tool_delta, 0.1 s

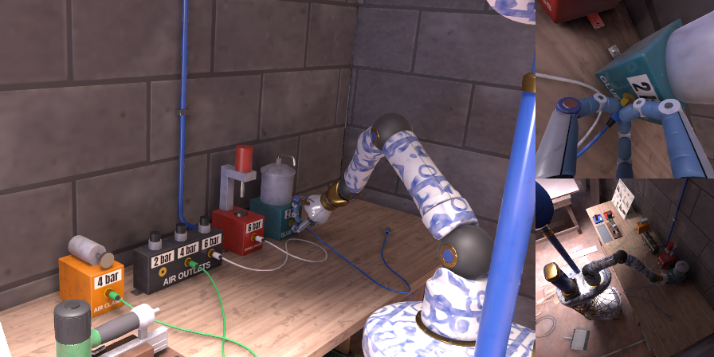R 129 641 1724, -56 66 50, 32 -38 87, 6, tips 0 -15 133, 2 0 123, -13 8 133. Base. Camera 693, 2 28 96, 100 -6 0

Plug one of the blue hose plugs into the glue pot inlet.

R502501502500500500506t499526474i490495496m529480462 B500500500
